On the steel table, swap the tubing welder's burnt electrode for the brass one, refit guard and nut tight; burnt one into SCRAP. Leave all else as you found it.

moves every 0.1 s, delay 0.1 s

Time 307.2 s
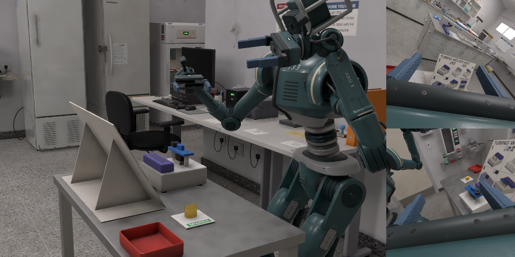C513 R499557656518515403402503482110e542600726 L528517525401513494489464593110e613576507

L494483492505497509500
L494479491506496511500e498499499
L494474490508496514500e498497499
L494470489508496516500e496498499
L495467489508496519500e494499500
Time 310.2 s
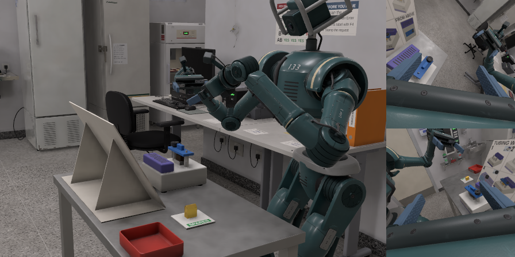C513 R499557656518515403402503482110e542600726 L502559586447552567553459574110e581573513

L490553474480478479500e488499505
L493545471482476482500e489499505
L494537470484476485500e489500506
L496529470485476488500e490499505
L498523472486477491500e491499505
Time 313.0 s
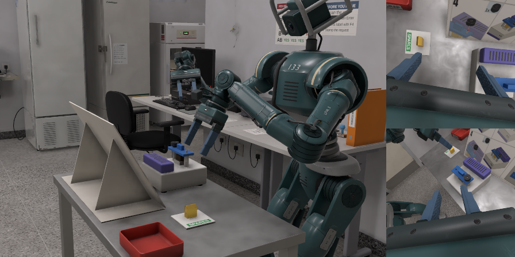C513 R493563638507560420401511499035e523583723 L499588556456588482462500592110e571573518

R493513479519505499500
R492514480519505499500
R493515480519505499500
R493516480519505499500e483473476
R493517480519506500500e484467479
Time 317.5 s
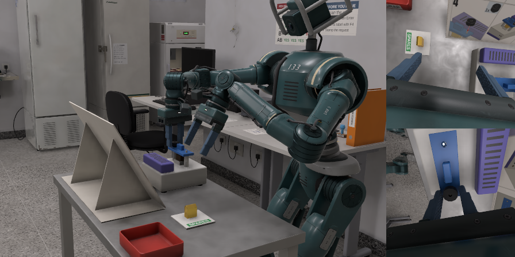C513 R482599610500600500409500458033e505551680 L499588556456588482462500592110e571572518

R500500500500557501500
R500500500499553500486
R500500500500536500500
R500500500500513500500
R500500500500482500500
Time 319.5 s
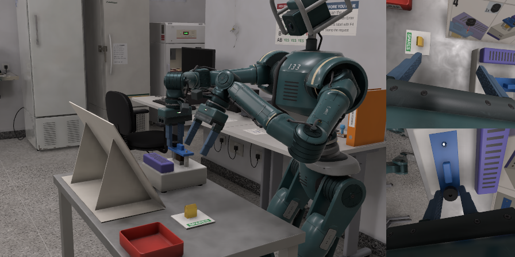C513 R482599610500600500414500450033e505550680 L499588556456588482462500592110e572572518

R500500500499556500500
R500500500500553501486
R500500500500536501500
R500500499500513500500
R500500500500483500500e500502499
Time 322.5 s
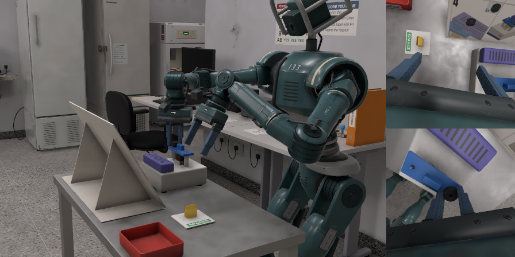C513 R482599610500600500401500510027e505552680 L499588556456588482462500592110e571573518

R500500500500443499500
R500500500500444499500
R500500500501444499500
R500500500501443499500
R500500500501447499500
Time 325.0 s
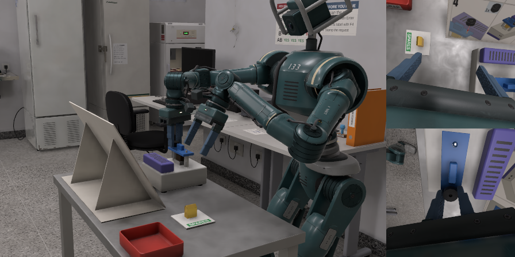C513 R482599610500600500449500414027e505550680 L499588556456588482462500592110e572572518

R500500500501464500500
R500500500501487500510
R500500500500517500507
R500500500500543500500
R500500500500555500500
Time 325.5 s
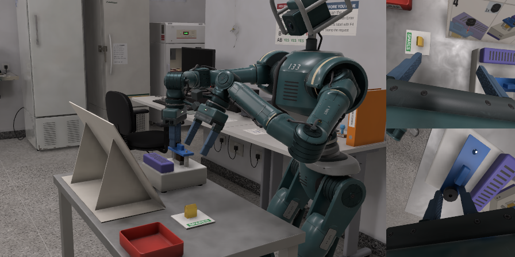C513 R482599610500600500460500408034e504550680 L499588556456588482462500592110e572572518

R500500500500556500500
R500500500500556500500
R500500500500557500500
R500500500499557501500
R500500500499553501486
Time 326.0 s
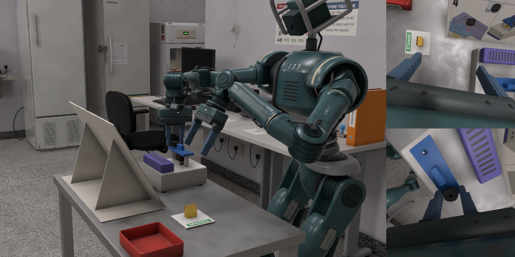C513 R482599610500600500401500488034e505551680 L499588556456588482462500592110e572572518

R500500500500536500500
R500500500500513500500
R500500500500482500500e500503499
R500500500500457500500
R500500500500445500492
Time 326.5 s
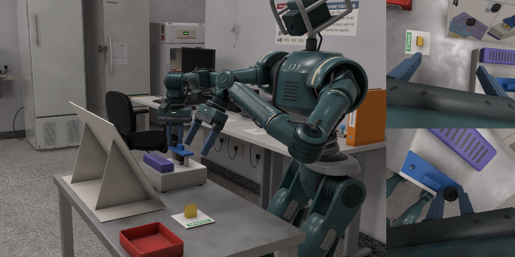C513 R482599610500600500400500500027e505552680 L499588556456588482462500592110e571573518

R500500500501443500500
R500500500501444500500
R500500500501444500500
R500500500501443499500
R500501500501447499500
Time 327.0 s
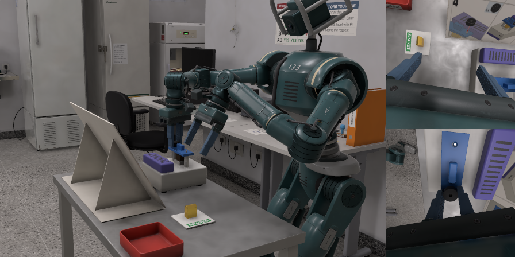C513 R482599610500600500441500420026e505550681 L499588556456588482462500592110e571573518

R500501500501464500500
R500501500501483500500
hold
hold
R500501500500523500510
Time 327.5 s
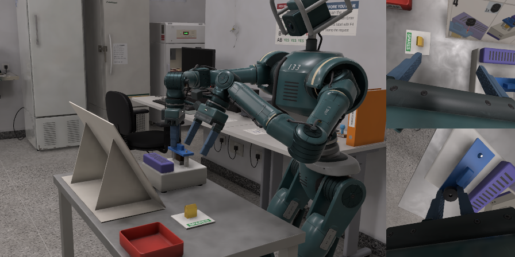C513 R482599610500600499481499402026e504550681 L499588556456588482462500592110e571573518

R500501500500546500507
R499500500500556500500
R500499500500556500500
R500500500500556500500
R500500500500557500500
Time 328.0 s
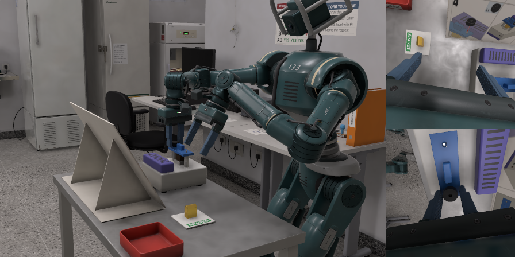C513 R482599610500600500409500458033e505551680 L499588556456588482462500592110e571573518

R500500500500557500500
R500500500500553500486
R500500500500536500500
R500500500500513501500
R500500500500482501500
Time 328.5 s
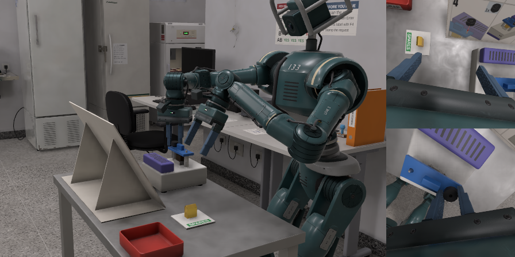C513 R482599610500600500404500529027e505552680 L499588556456588482462500592110e571573518

R500500500500457500500
R500500500500446500492
R500500500500443500500
R500500500500443500500
R500500500500443500500e500501500
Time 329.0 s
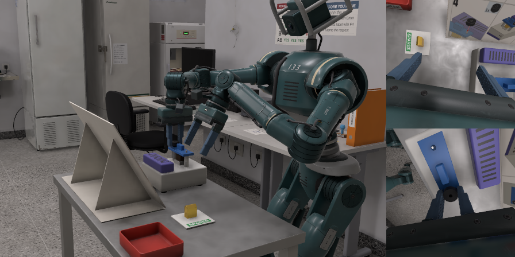C513 R482599610500600500419500441026e504550681 L499588556456588482462500592110e571573518

R500500500501444500500
R500500500501447500500
R500500500501464499500
R500500500501487499510
R500500500500518500507
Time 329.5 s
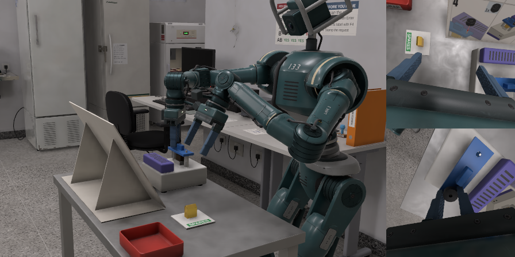C513 R482599610500600500478500402031e504550681 L499588556456588482462500592110e572572518

R500500500500543500500
R500500500500554500500
R500500500500556500500
R500500500500557500500
R500500500500557500500
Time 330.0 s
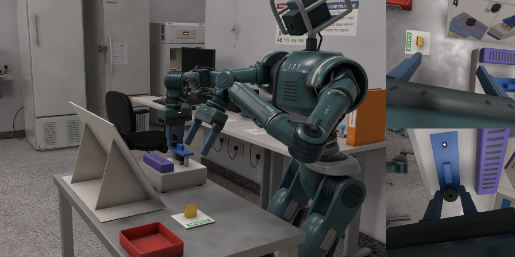C513 R482599610500600500409500458033e505551680 L499588556456588482462500592110e572572518

R500500500500556500500
R500500500500553501486
R500500500500536501500
R500500500499513500500
R500500500500482500500
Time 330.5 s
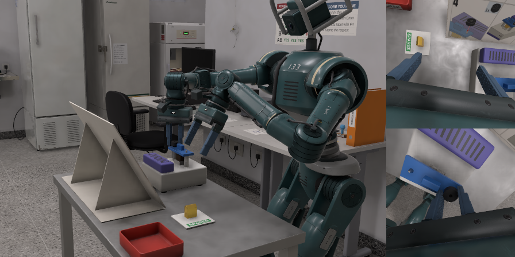C513 R482599610500600500404500529027e505552680 L499588556456588482462500592110e572572518

R500500500500457500500
R500500500500446499492
R500500500500444500500
R500500500501443500500
R500500500501443500500
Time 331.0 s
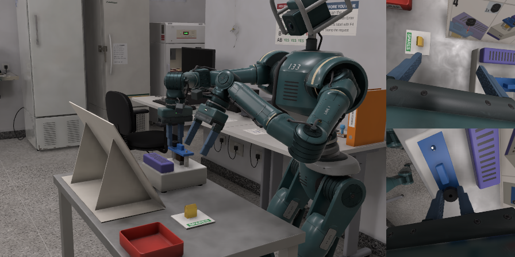C513 R482599610500600500413500451027e505551680 L499588556456588482462500592110e572572518

R500500500501443499500
R499500500500447499500
R499500500500464500500
R499500500500487500510
R499500500500518500507
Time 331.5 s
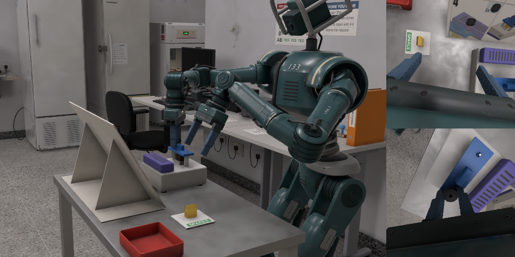C513 R482599610500600500479500402030e504549681 L499588556456588482462500592110e572572518

R500500500500543500500e500504498
R501500500500554500500
R500500500500556500500
R500500500500557501500
R500501500500557501500
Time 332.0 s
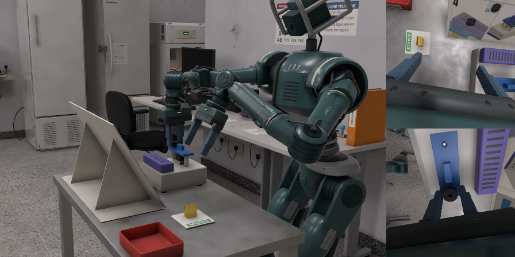C513 R482599610500600500414500448034e505550680 L499588556456588482462500592110e571573518

R500500500500557500500
R500500500499553500486
R500500500499536500500
R500500500500513500500
R500500500500482500500
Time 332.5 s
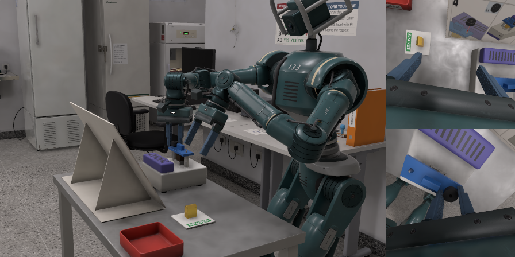C513 R482599610500600500404500529027e505552680 L499588556456588482462500592110e571573518

R500500500500457500500
R500500500501446500492
R500500500501444500500
R500500500500443500500
R500500500500443500500
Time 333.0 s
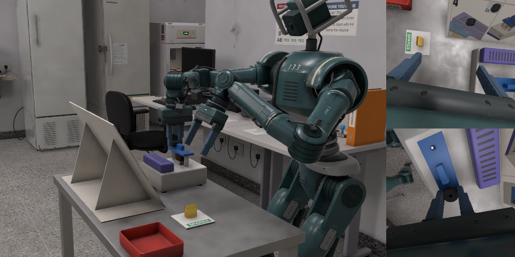C513 R482599610500600500413500450027e505550680 L499588556456588482462500592110e571573518

R500500500500443500500
R500500500501447500500
R499500500501464500500
R500500500500483500500
hold
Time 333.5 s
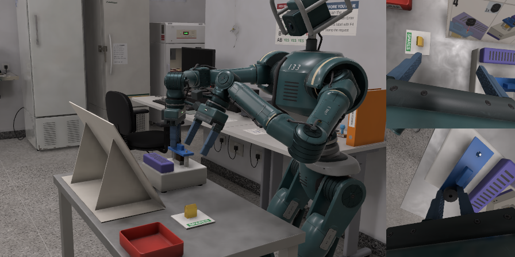C513 R482599610500600500479500402027e504549681 L499588556456588482462500592110e571573518

hold
hold
R500500500500523500510
R500500500500546500507e501507499
R500500500500556500500
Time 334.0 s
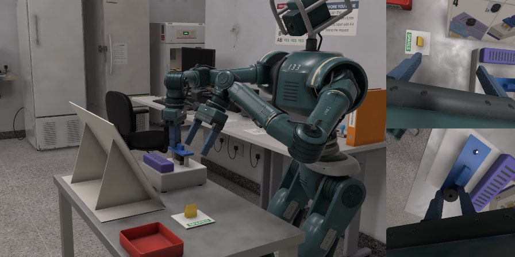C513 R482599610500600500460500408034e504549681 L499588556456588482462500592110e571573518

R500501500500557500500
R499500500500556500500
R499500500499556500500
R500500500499557501500
R501500500500553501485
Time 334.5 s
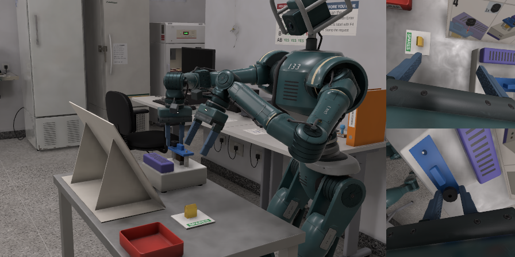C513 R482599610500600500400500498034e505552680 L499588556456588482462500592110e572572518

R500500500500536500500
R500500500500513500500
R500500500500482500500
R500500500500457499500
R500500500500446499500
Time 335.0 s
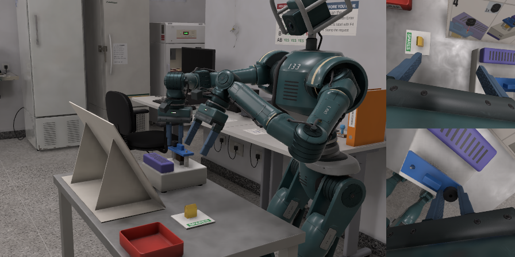C513 R482599610500600500400500510026e505552680 L499588556456588482462500592110e572572518

R500500500500444500500
R500500500501443500500
R500500500501443499500
R500500500501443499500
R500500500501447499500
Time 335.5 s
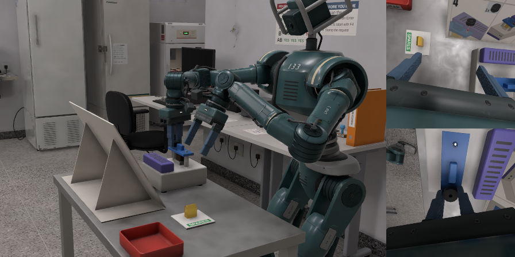C513 R482599610500600500441500419026e505550681 L499588556456588482462500592110e572572518

R500501500501464500500
R500501500501487500510
R500501500501518500507
R500500500500543500500
R500500500500554500500
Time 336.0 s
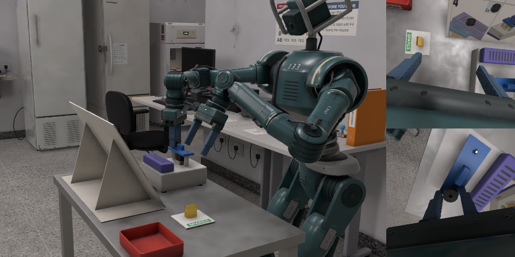C513 R482599610500600500460500408033e504550680 L499588556456588482462500592110e572572518

R500500501500556500500
R500500500500557500500
R500500500500557500500
R500500500499557501500
R500500500499553501486
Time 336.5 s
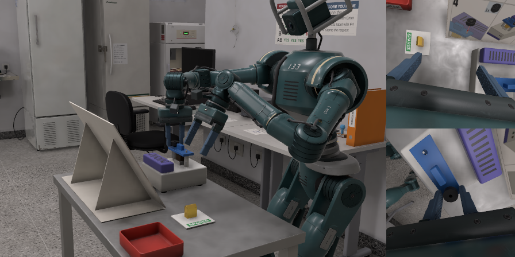C513 R482599610501600500401501488033e505551680 L499588556456588482462500592110e572572518

R499500500500536500500
R500500500500513500500
R500500500500482500500
R500500500500457500500
R500500500501445500492e500500499
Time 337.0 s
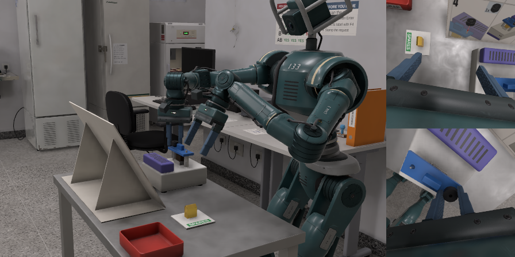C513 R482599610500600500400500500026e505551681 L499588556456588482462500592110e572572518

R500500500501443500500
R500500500501444499500
R500500500501443499500
R500500500501443500500
R500500500501447500500
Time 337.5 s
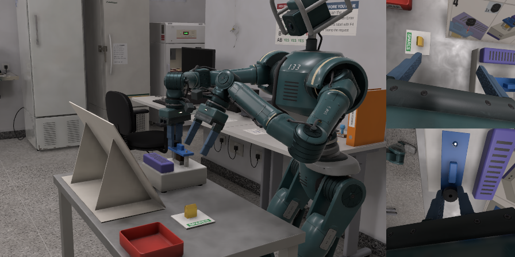C513 R482599610500600500450500414026e504550681 L499588556456588482462500592110e571572518

R500500500501464499500
R500500500501487500510
R500500500501518500507
R500500500500543500500
R500500500500554500500
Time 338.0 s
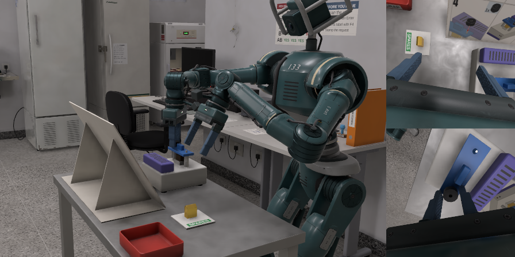C513 R482599610500600500451500413033e504550680 L499588556456588482462500592110e571572518

R500500500500557500500
R500500500500557500500
R500500500500556500500
R500500500499556500500
R500500500499553501486
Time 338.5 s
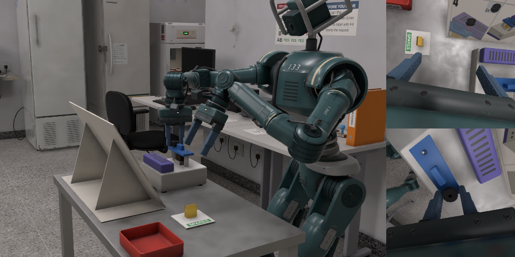C513 R482599610500600500401500488033e505551680 L499588556456588482462500592110e571572518

R500500500500536501500
R500500500500513500500
R500500500500482500500
R500500500500457500500
R500500500501446500492
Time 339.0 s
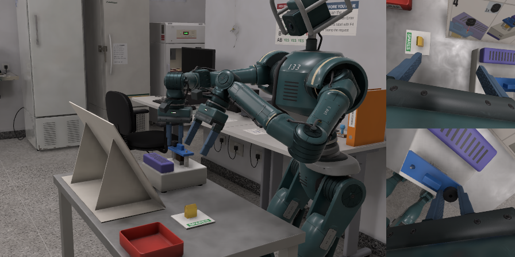C513 R482599610500600500400500510026e505551680 L499588556456588482462500592110e571572518

R500500500501444500500
R500500500501443500500
R500500500501443500500
R500500500501443499500
R500500500501447499500
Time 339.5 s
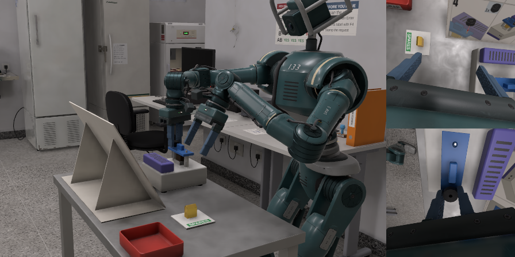C513 R482599610500600500441500419026e504550681 L499588556456588482462500592110e571572518

R500500500501464500500
R500500500501483500500
hold
R500500500501499500500
hold
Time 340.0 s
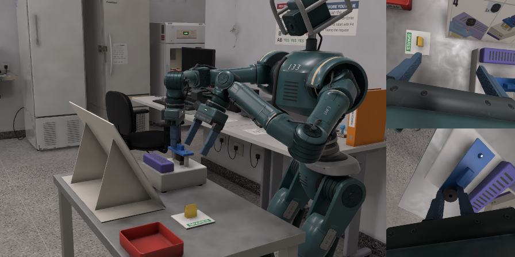C513 R482599610500600499482499402026e504549681 L499588556456588482462500592110e571572518

hold
R500500500501523500510e501505499
R500500500500546500507
R500501500500556500500
R500501501500556500500
R500500500500557500500
